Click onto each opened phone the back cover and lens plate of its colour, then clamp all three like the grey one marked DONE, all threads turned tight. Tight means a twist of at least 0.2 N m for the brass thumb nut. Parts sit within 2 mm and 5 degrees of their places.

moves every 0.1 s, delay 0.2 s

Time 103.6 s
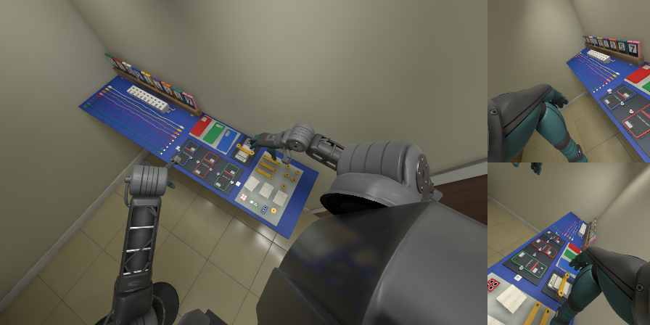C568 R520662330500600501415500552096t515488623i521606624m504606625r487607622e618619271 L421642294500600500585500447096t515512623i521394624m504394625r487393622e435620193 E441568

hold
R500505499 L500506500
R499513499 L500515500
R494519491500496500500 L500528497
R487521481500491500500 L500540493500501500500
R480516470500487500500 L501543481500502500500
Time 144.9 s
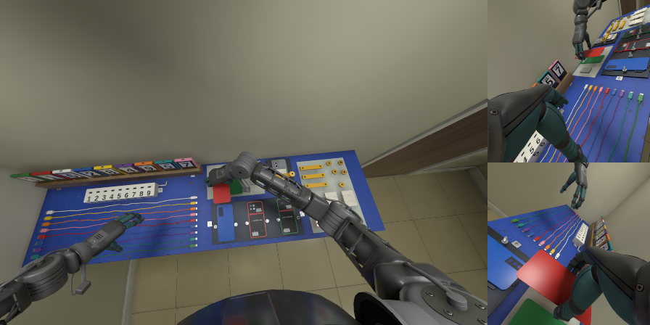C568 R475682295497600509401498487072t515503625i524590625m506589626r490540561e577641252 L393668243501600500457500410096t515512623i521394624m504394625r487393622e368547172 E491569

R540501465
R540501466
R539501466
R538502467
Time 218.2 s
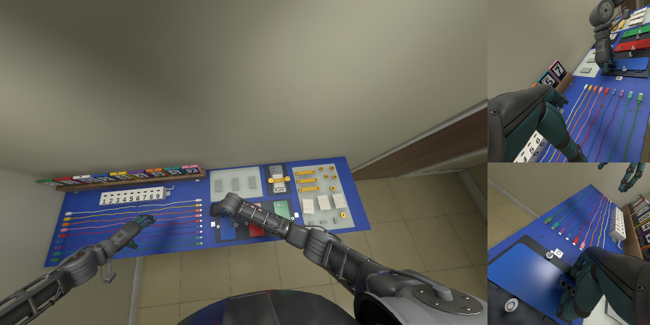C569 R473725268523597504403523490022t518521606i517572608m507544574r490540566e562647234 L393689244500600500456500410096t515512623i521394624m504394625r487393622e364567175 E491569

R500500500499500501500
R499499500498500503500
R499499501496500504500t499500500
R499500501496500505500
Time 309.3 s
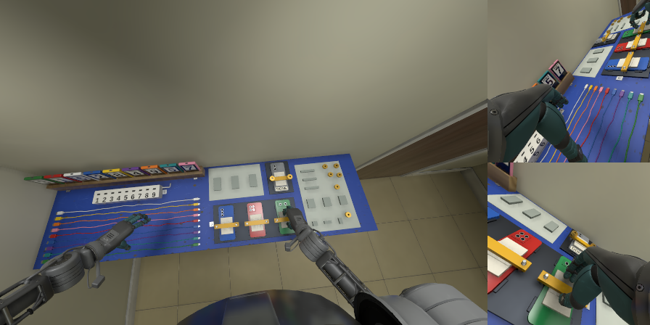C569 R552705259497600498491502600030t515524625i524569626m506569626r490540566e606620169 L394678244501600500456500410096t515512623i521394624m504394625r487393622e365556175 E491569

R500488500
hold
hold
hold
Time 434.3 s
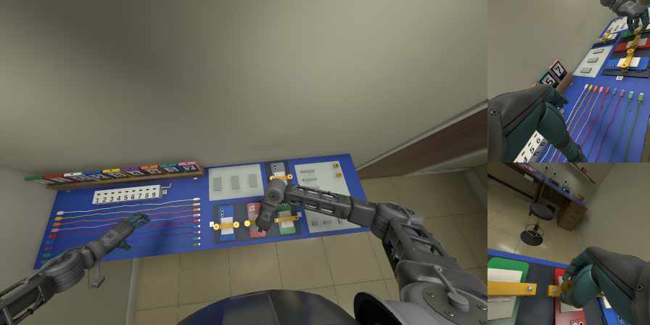C569 R525701256500600500464500407020t515528624i524562625m506564625r490543556e609626251 L394678244500600500456500410096t515512623i521394624m504394625r487393622e365556175 E491569

R505507500
R502506500
hold
hold
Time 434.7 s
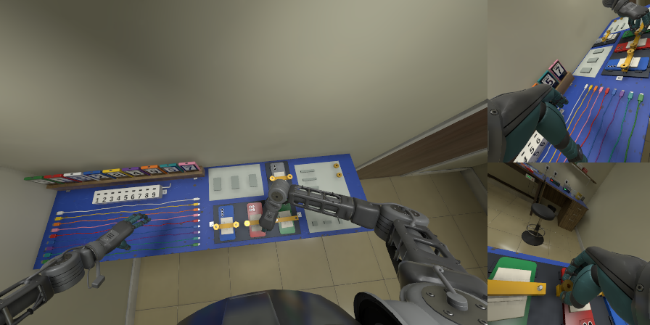C569 R528704256500600500464500407020t515528624i524562625m506564625r490543556e611625250 L394678244501600500456500410096t515512623i521394624m504394625r487393622e365556175 E491569

R498501500500523500500t501515496i498493498m500493498
R498501500500546500500t501516495i498492497m500492497
R499500500500557500500t500514496m500493497
R497499502500557500500t500511497i499494498
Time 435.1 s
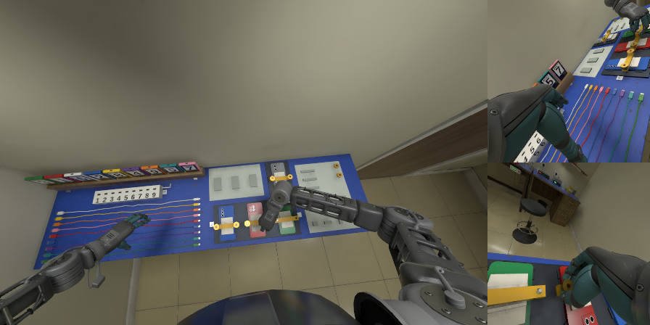C569 R528705255500600500444500417019t515529624i524562625m506564625r490543556e613625248 L394678244500600500456500410096t515512623i521394624m504394625r487393622e365556175 E491569

R498499502500554500500m500494498
R499499503501550501500t501511498i499495499
R500499503501523501500t500505499i499498499m500498499
R501499502500486501500t499500500i499500500m500501500
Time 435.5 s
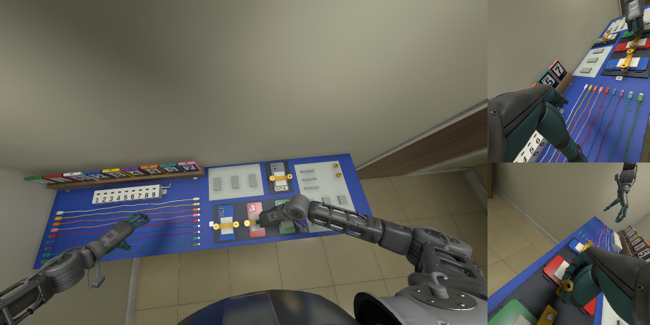C569 R527705256501600499402501482020t515528624i524562625m507564625r490543556e624620233 L394678244501600500456500410096t515512623i521394624m504394625r487393622e365556175 E491569

R501499503500463500500t500498500i500502500m500502500
R501499502500456500500t499496500i500504500m500504500
R500500500500454500500t500494500i500506500m500506500r500499503
R500500499500454500500t500496500i499507499r500498506
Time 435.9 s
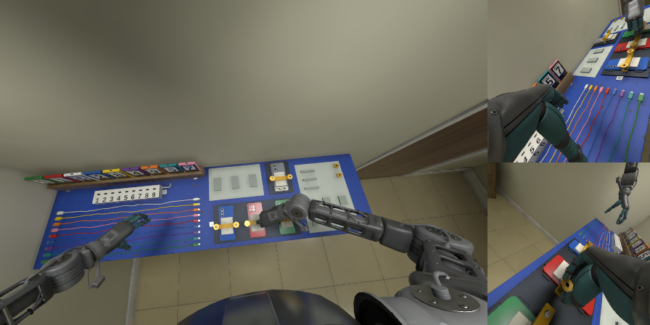C569 R528704256500600500407500463024t515527624i524565626m507566625r490543556e625619235 L394678244500600500456500410096t515512623i521394624m504394625r487393622e365556175 E491569

R500500499499454500500r500497507
R500500499499455500500i500502500r500498506
R500499500499467500500r500499504
Ri500499501r500500503
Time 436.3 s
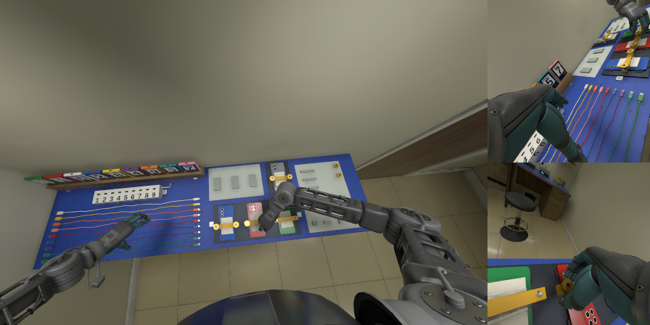C569 R528704256500600501449500414034t515523624i523572625m507571625r490540562e615623247 L394678244500600500456500410096t515512623i521394624m504394625r487393622e365556175 E491569

R501500499500496499500i500499500
hold
R500500500500500500500
R500500500
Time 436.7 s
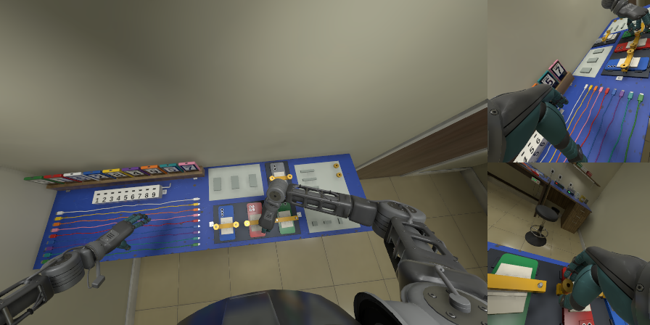C569 R528704256500600500469500405034t515522624i524571625m507571625r490540566e609625252 L394678244501600500456500410096t515512623i521394624m504394625r487393622e365556175 E491569

R498500495
R496501488
R499501486
R505500488
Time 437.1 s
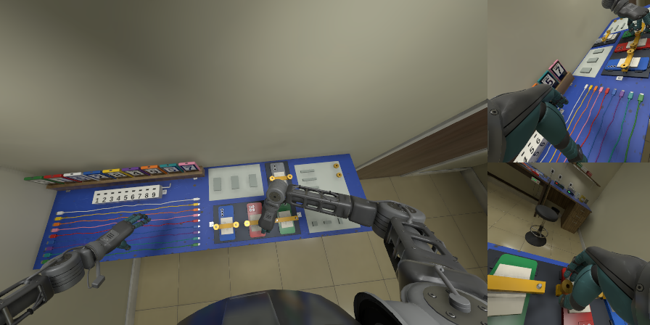C569 R527704255500600500468500405034t515522624i524571625m507571625r490540566e609625252 L394678244501600500456500410096t515512623i521394624m504394625r487393622e365556175 E491569

R506501488
R504501486t503508499
R499501486t503510499
R494501487t501512499
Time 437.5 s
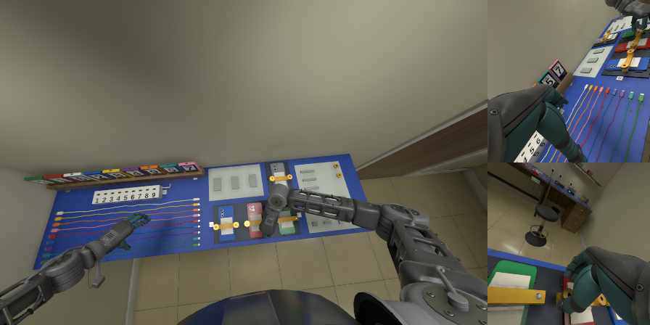C569 R529704251500600501468501405042t514515625i524571625m507571625r490540566e611625250 L394678244501600500456501410096t515512623i521394624m504394625r487393622e365556175 E491569

R489500491t499513499
R486499496t496511498
R485499502t493508498
R486500507t491503499
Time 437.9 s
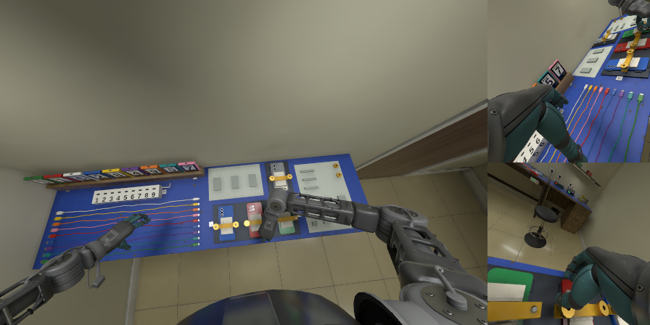C569 R527705247501600500468500405033t522524625i524571625m507571625r490540566e611626249 L394678244501600500456500410096t515512623i521394624m504394625r487393622e365556175 E491569

R490500511t491498500
R495501513t493493501
R501501513t495491502
R506501511t498489502
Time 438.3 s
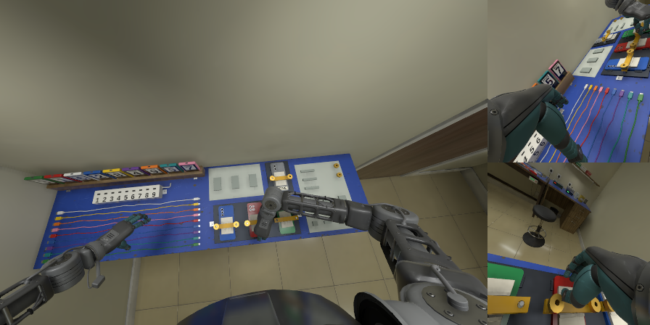C569 R522704249500600500468500405023t514533622i524571625m507571625r490540566e607627251 L394678244500600500456500410096t515512623i521394624m504394625r487393622e365556175 E491569

R511501508t501488502
R513501505t504488502
R514501500t507491502
R514501495t509495502
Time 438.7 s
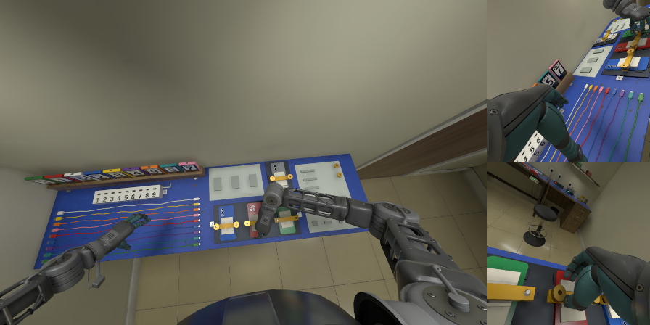C569 R524705252499600500468500405033t507524623i524571625m507571625r490540566e607627252 L394677244500600500456500410096t515512623i521394624m504394625r487393622e365556175 E491569

R511501490t510500501
R506501487t509505500
R500500488t506508499
R495500490t502509499
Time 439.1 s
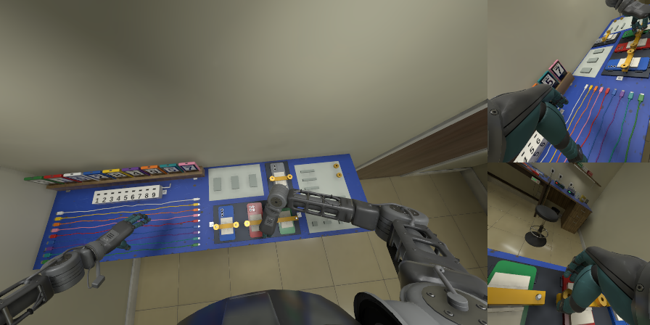C569 R529705250500600500468500405044t515513625i524571625m507571625r490540566e611625250 L394678244501600500456500410096t515512623i521394624m504394625r487393622e365556175 E491569

R490500494t499509499
R487500497t497508499
R486500502t494507499
R486500507t492504500
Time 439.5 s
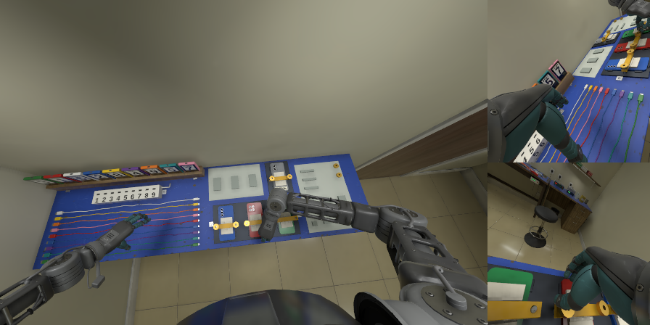C569 R527705247500600500468500405036t524520624i524571625m507571625r490540566e611626249 L394678244501600500456500410096t515512623i521394624m504394625r487393622e365556175 E491569

R488500512t490500500
R493500515t488495501
R500501515t489490502
R506501513t492486502
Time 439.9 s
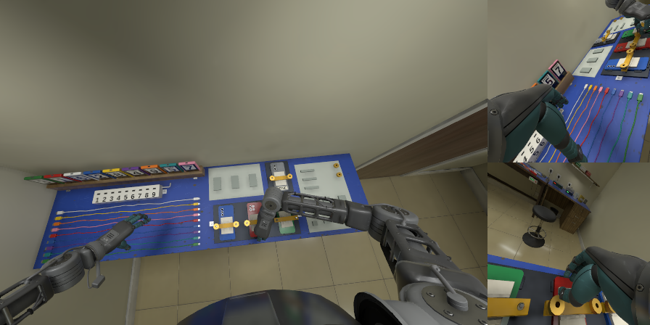C569 R522705248500600500468500405023t519534622i524571625m507571625r490540566e607628250 L394678244500600500456500410096t515512623i521394624m504394625r487393622e365556175 E491569

R511501510t497485502
R514501506t501487502
R515501500t505490501
R514501495t508495501
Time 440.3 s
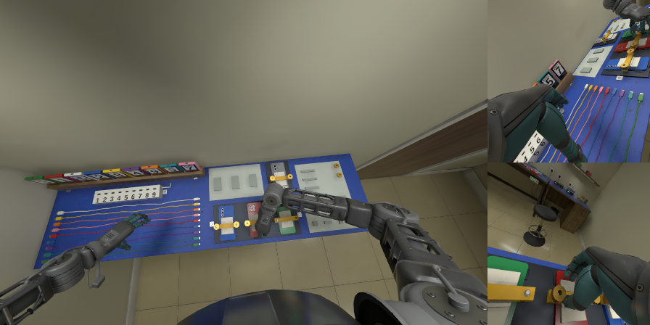C569 R524705252499600500468500405034t506523624i524571625m507571625r490540566e607627251 L394677244500600500456500410096t515512623i521394624m504394625r487393622e365556175 E491569

R509501491t509500500
R505500489t508505500
R499500488t506508500
R495500490t503511500
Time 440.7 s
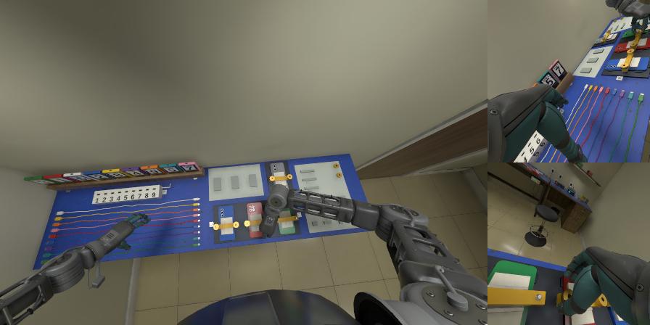C569 R528705250500600500468500405045t514512625i524571625m507571625r490540566e611625250 L394678244501600500456501410096t515512623i521394624m504394625r487393622e365556175 E491569

R490500492t501513499
R487500496t497513499
R485500501t494512498
R485500506t491509499
